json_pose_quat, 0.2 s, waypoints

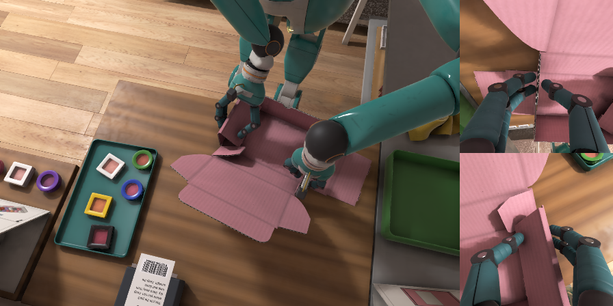R 468 57 51, 56 -8 -82, -18 -98 -4, 39, tips 0 -29 145, 12 27 147, -12 28 147. L 513 273 61, -8 1 -100, 0 -100 -1, 8, tips 0 17 145, 12 -9 147, -12 -7 147. Base. Camera 822 241 817, -34 -19 -92, -46 89 -1
{"right": {"position": [0.468, 0.057, 0.051], "rotation": [0.010, 0.950, -0.094, 0.296], "gripper": 0.039, "thumb": [0.000, -0.029, 0.145], "index": [0.012, 0.027, 0.147], "middle": [-0.012, 0.028, 0.147]}, "left": {"position": [0.513, 0.273, 0.061], "rotation": [0.003, -0.999, 0.000, 0.038], "gripper": 0.008, "thumb": [0.000, 0.017, 0.145], "index": [0.012, -0.009, 0.147], "middle": [-0.012, -0.007, 0.147]}, "base": [0.000, 0.000, 0.000]}

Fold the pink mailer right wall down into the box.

{"right": {"position": [0.468, 0.057, 0.050], "rotation": [0.007, 0.951, -0.092, 0.297], "gripper": 0.036, "thumb": [0.000, -0.027, 0.145], "index": [0.012, 0.026, 0.146], "middle": [-0.012, 0.025, 0.146]}, "left": {"position": [0.514, 0.273, 0.060], "rotation": [0.003, -0.999, 0.004, 0.038], "gripper": 0.000, "thumb": [0.000, 0.012, 0.145], "index": [0.012, -0.004, 0.147], "middle": [-0.012, -0.005, 0.147]}, "base": [0.000, 0.000, 0.001]}
